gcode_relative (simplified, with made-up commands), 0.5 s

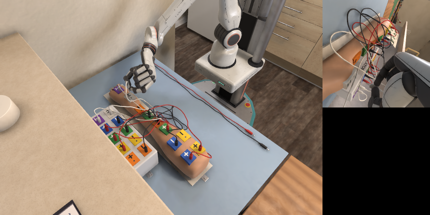R 703 -51 169, 96 -9 -25, 9 100 -3, 0, tips 26 53 155, 27 78 157, 9 65 88, -15 62 79, -31 60 72. Base. Camera 1013 553 860, -39 -48 -79, -74 67 -3

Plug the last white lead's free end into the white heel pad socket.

G91 G1 X-1.5 Y-1.2 Z-33.5 A0.2 B1.0 C0.0 S0.0
M100 (thumb) 0.0 -0.3 -1.0
